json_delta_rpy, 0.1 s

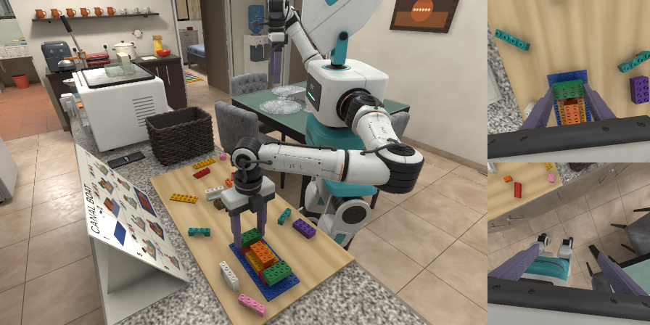R 275 -131 333, 0 0 -100, 0 -100 0, 128. L 407 478 56, 0 0 -100, -87 -50 0, 62. Base. Camera 416 982 601, 0 -85 -52, -100 2 -3

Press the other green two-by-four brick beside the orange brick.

{"left": {"grip": 0.61}}
